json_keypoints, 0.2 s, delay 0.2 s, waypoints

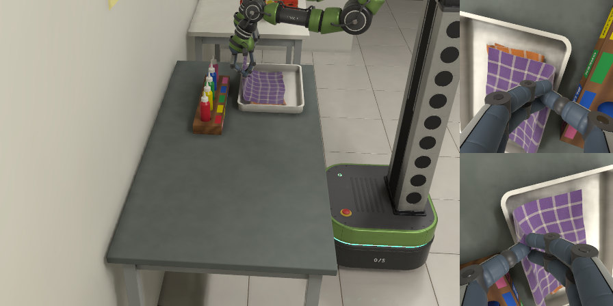R 586 -116 134, -21 3 -98, -97 14 21, 0, tips 0 -16 142, 12 -3 141, -12 -4 144. L 588 108 134, -20 -2 -98, 97 13 -21, 0, tips 0 13 141, 12 9 142, -12 5 144. Base. Camera 530 1908 1022, 6 -82 -57, -100 -7 0
{"right": {"points": [610.6, -120.1, 251.2, 595.6, -117.7, 131.8, 576.3, -114.9, 135.9], "thumb": [0.0, -16.2, 142.4], "index": [11.5, -2.8, 140.5], "middle": [-11.5, -3.8, 143.8]}, "left": {"points": [613.0, 110.1, 251.1, 598.1, 109.0, 131.7, 578.7, 106.5, 135.8], "thumb": [0.0, 13.1, 141.5], "index": [11.5, 8.7, 142.3], "middle": [-11.5, 5.3, 143.8]}, "base": [0.0, 0.0, 0.000]}

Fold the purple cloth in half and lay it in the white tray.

{"right": {"points": [614.2, -120.3, 247.8, 599.7, -117.5, 128.3, 580.3, -114.7, 132.4], "thumb": [0.0, 1.5, 134.2], "index": [11.5, -8.2, 137.8], "middle": [-11.5, -18.3, 135.2]}, "left": {"points": [615.0, 110.1, 248.3, 601.5, 108.9, 128.6, 582.1, 106.4, 132.5], "thumb": [0.0, -0.6, 133.7], "index": [11.5, 18.8, 134.6], "middle": [-11.5, 18.5, 135.8]}, "base": [0.0, -0.8, 0.000]}
